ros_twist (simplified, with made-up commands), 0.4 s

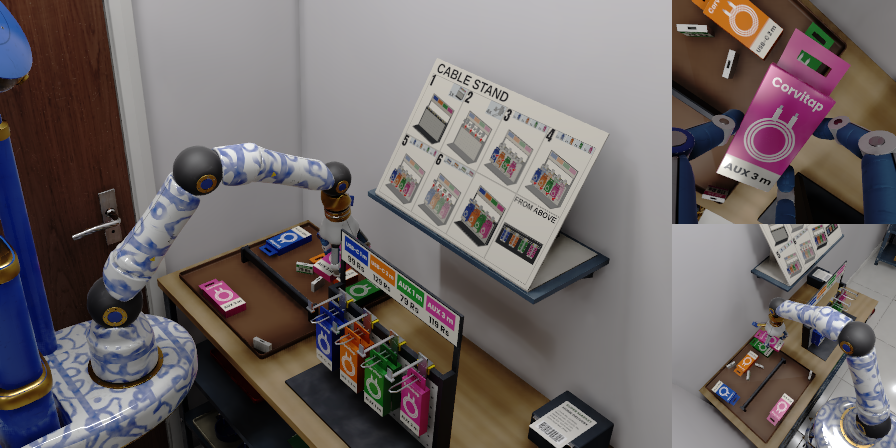R 587 -86 161, 16 8 -98, 13 -99 -6, 63, tips 0 -48 147, 30 19 146, -30 19 146. Base. Camera -403 -1342 1290, 51 67 -54, 79 -61 0

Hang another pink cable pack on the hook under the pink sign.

twist: {linear: {x: -0.200, y: -0.046, z: 0.174}, angular: {x: 0.17, y: -0.44, z: 0.27}}
gripper: {position: 0.048}
thumb: {thumb_x: 0.000, thumb_y: 0.000, thumb_z: 0.000}
index: {index_x: 0.000, index_y: 0.000, index_z: 0.000}
middle: {middle_x: 0.000, middle_y: 0.000, middle_z: 0.000}
cmd_vel: {linear: {x: 0.000, y: 0.000}, angular: {z: 0.000}}
